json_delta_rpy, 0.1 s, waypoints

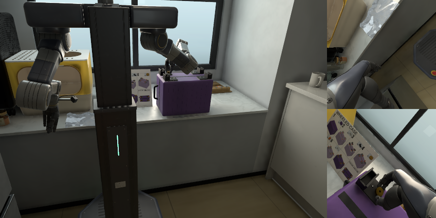R 598 -457 961, 0 3 -100, 97 23 0, 23, tips 15 27 124, 24 65 126, 6 65 125, -10 40 66, -22 39 59. L 128 305 812, -44 26 -86, -90 -4 44, 96, tips 15 12 123, 21 -106 124, 4 -106 125, -13 -107 122, -28 -104 102. Base. Camera -968 47 1392, 87 -26 -41, -27 -96 3

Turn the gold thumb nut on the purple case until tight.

{"right": {"rotation": {"roll": 0.0, "pitch": 0.1, "yaw": -16.0}, "grip": 0.05, "thumb": {"thumb_x": 2.0, "thumb_y": 17.0, "thumb_z": -5.0}, "index": {"index_x": -1.0, "index_y": -8.0, "index_z": -3.0}, "middle": {"middle_x": 0.0, "middle_y": -7.0, "middle_z": -3.0}, "ring": {"ring_x": 0.0, "ring_y": 0.0, "ring_z": -3.0}, "little": {"little_x": 1.0, "little_y": 0.0, "little_z": -3.0}}, "left": {"position": {"x": -0.1, "y": 0.0, "z": 0.0}, "rotation": {"roll": -0.1, "pitch": 0.0, "yaw": 0.0}}, "base": {"forward": 0.2, "left": 0.5, "turn_left": 0.0}}
